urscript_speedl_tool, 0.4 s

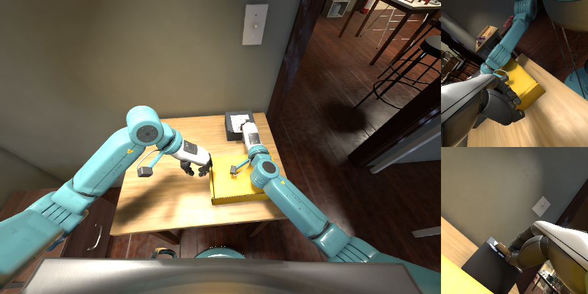R 91 499 434, -7 67 74, -7 -74 67, 0, tips 16 40 124, 21 53 126, 4 54 125. L -75 470 238, -10 100 -1, -99 -10 -11, 12, tips 15 -33 125, 21 -61 125, 4 -60 125. Base. Camera 1370, 0 82 58, 100 0 0

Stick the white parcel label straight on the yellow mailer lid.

speedl(in_tool([0.000, 0.058, -0.082, -0.32, 0.00, 0.00]), a=5) # right
rq_move(255) # right
set_thumb([0.002, 0.013, -0.007]) # right
set_index([-0.001, -0.006, -0.003]) # right
set_middle([0.000, -0.006, -0.003]) # right
speedl(in_tool([0.000, 0.000, 0.000, 0.00, 0.00, 0.00]), a=5) # left
rq_move(223) # left
set_thumb([0.000, 0.000, 0.000]) # left
set_index([0.000, 0.000, 0.000]) # left
set_middle([0.000, 0.000, 0.000]) # left
set_base([0.000, 0.000, 0.000])
